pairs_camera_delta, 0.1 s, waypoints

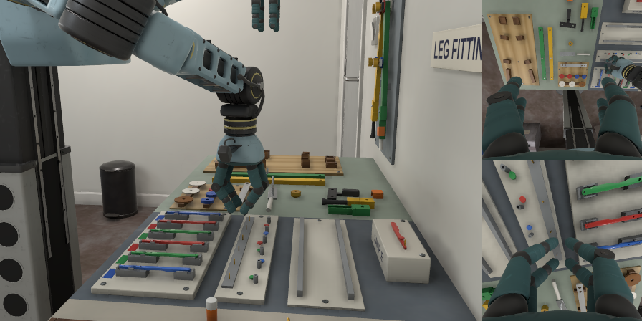R 1 81 865, 1 97 23, -95 -6 32, 8, tips 19 -12 131, 19 12 131, -19 12 131, -19 -12 131. L 59 -309 1041, 1 97 23, -13 23 -97, 112, tips 19 66 131, 19 -66 131, -19 -66 131, -19 66 131. Base. Camera 316, -1 -97 -23

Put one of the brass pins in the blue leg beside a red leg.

R: position x=+13 y=+3 z=+0 rotation rx=-0.1 ry=-8.9 rz=-1.9 grip=-1 index index_x=+0 index_y=-1 index_z=+0 middle middle_x=+0 middle_y=+0 middle_z=+0 ring ring_x=+0 ring_y=+0 ring_z=+0 | L: position x=+0 y=+0 z=-1 | base forward=+0 left=+0 turn_left=+0.0
